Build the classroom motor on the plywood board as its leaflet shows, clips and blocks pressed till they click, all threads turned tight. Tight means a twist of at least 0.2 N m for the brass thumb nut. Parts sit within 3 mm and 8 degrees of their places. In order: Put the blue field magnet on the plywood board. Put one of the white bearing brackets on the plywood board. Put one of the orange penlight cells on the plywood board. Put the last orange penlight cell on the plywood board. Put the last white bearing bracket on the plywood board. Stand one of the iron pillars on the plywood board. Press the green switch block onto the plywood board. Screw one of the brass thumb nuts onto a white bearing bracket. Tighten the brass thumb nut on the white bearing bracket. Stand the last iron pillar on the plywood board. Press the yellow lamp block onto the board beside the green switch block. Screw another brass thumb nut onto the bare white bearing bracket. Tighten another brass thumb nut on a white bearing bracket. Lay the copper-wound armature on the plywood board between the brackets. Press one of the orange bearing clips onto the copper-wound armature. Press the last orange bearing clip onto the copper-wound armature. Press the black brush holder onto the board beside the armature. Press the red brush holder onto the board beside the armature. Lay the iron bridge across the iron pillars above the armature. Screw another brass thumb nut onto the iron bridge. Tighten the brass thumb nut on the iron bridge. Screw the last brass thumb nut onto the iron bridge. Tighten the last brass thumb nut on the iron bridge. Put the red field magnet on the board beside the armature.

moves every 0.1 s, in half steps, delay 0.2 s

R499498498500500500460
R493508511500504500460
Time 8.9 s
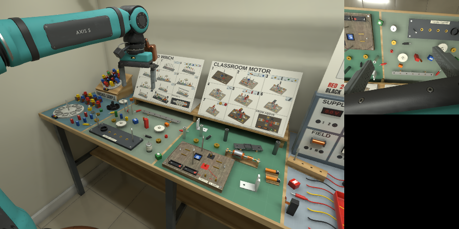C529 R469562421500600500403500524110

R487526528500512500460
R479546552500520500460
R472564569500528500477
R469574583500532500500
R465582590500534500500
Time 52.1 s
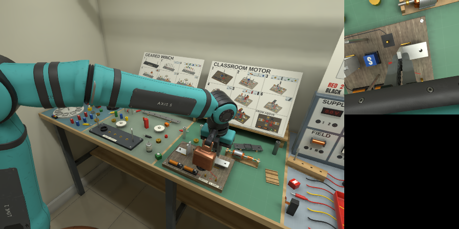C529 R545619389512597520586500449005

R498518500
hold
R499500498
hold
hold
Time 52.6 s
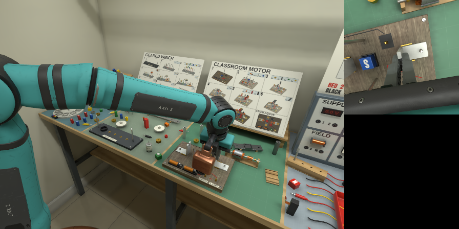C529 R545623389512597520586500449005

R499498498500500500526
hold
hold
R496498499
R496484501
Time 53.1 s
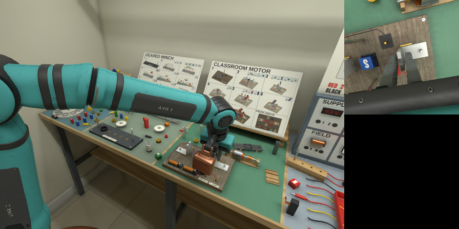C529 R545623389512597520586500449027

R498458501
R505438514498488500500
R513430532496468501500
R522442553493444502500
R530462569491428504500
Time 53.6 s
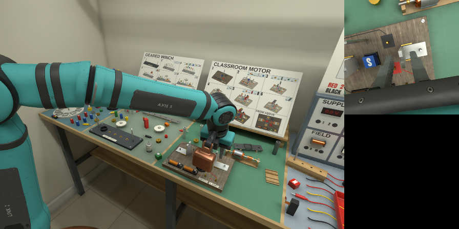C529 R545619390512597520587500450031

R536480579489418503500
R536492585487414501500
R538496586488414499500
R538498586488414497500
R541498583488414497500
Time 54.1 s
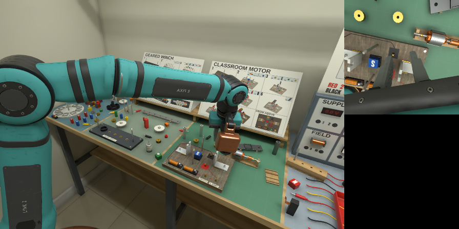C529 R552611403501599516600500496031

R541498584489414495500
R541498583489416493500
R541500583490416491500
R539500576492422492500
R535502567494434492500
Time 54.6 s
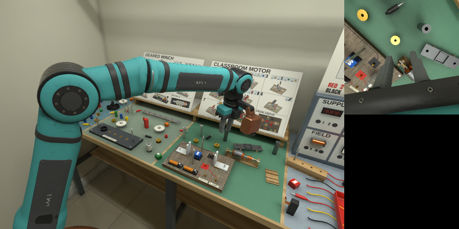C529 R560611421496600505583500555031

R525502550498452493500
R514502528
hold
hold
R498496500500500500500
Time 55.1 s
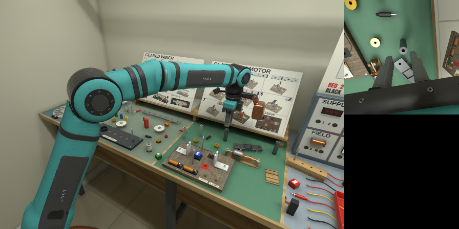C529 R567612434500600500552500585031

hold
hold
R496512499
R496526499
R498546500
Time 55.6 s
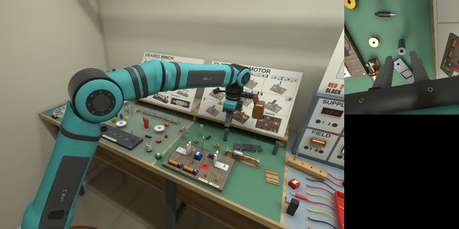C529 R568612434500600500551500586031

R498556500
R499554498
R497546497
R499528498
hold
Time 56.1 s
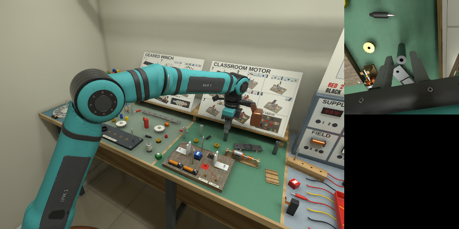C529 R567622434500600500551501586031

R498502500
hold
hold
R498496500500500500469
hold
hold
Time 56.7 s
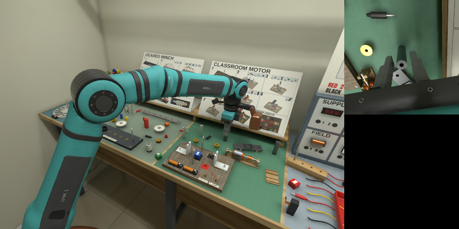C529 R567625434500600500551500586031

hold
R497480497
R497452497
R495416495
R490386491
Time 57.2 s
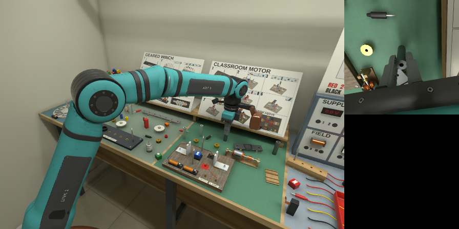C529 R568624434500600500551501586017

R474380473
R449392448
R424420423
R408448407
R400472398
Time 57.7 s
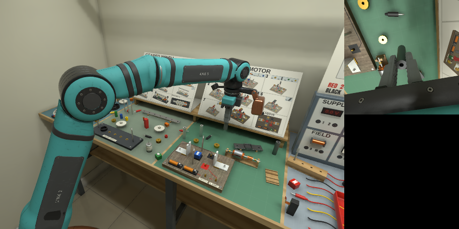C529 R563604429500600500551500586017

R397486394
R395490393
R395492393
R400492396
R407492404
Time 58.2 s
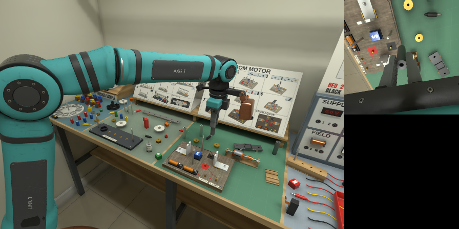C529 R542599409500600500551500586017

R418492415
R431494429
R449494450
R470496472
hold
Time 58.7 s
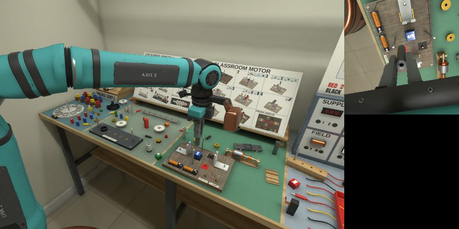C529 R526598392500600500551500586017

hold
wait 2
R497498497
R497502497
R497510497
R497516497
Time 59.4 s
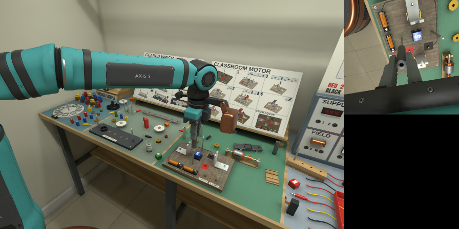C529 R523598389500600500551501586017

R498518500
R498518500
R498518500
R498514500
R497508497
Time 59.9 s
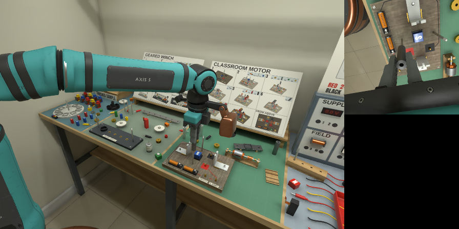C529 R523602389500600500551500586017

hold
hold
hold
R498508500
R498522500
